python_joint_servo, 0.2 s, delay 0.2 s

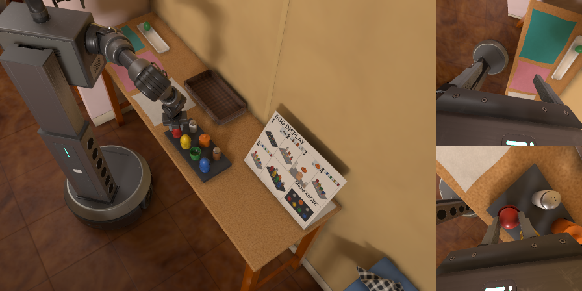R joints 69 138 -136 128 -21 -10 42, -6 -524 78, 20 7 -98, 33 -94 0, 38. L joints 136 13 -118 126 -51 28 -114, 400 106 350, 0 0 -100, 72 -70 0, 110. Torso joints 816. Camera -1042 -934 1486, 57 11 -82, 21 -98 1
right.servo_j([1.203, 2.404, -2.374, 2.240, -0.375, -0.166, 0.729])
right.gripper.move(0.038)
left.servo_j([2.380, 0.233, -2.065, 2.192, -0.891, 0.483, -1.983])
left.gripper.move(0.110)
torso.move(0.816)

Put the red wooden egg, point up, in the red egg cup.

right.servo_j([1.204, 2.403, -2.374, 2.239, -0.375, -0.165, 0.729])
right.gripper.move(0.053)
